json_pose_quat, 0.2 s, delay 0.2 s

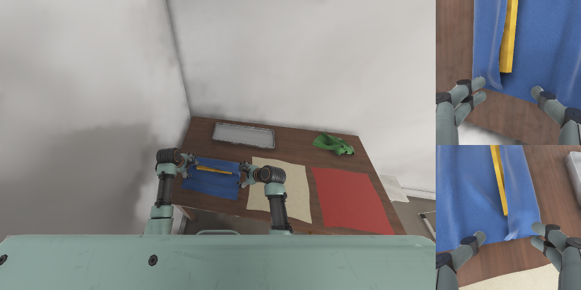R 434 -116 848, 38 39 -84, 91 -30 28, 66, tips 0 -42 145, 12 41 147, -12 41 147. L 477 146 846, 28 -20 -94, -95 11 -30, 65, tips 0 42 145, 12 -41 146, -12 -40 147. Base. Head 0 55. Camera 124 0 1558, 57 0 -82, 0 -100 0
{"right": {"position": [0.434, -0.116, 0.848], "rotation": [0.036, -0.757, -0.589, -0.281], "gripper": 0.066, "thumb": [0.000, -0.042, 0.145], "index": [0.012, 0.041, 0.147], "middle": [-0.012, 0.041, 0.147]}, "left": {"position": [0.477, 0.146, 0.846], "rotation": [0.040, -0.644, 0.745, -0.170], "gripper": 0.065, "thumb": [0.000, 0.042, 0.145], "index": [0.012, -0.041, 0.146], "middle": [-0.012, -0.040, 0.147]}, "base": [0.000, 0.000, 0.000], "head": [0.001, 0.959]}

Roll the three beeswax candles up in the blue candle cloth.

{"right": {"position": [0.417, -0.128, 0.865], "rotation": [0.052, -0.757, -0.602, -0.249], "gripper": 0.070, "thumb": [0.000, -0.044, 0.145], "index": [0.012, 0.043, 0.146], "middle": [-0.012, 0.043, 0.147]}, "left": {"position": [0.464, 0.149, 0.864], "rotation": [0.014, -0.645, 0.750, -0.148], "gripper": 0.070, "thumb": [0.000, 0.044, 0.145], "index": [0.012, -0.043, 0.146], "middle": [-0.012, -0.043, 0.147]}, "head": [0.002, 0.959]}
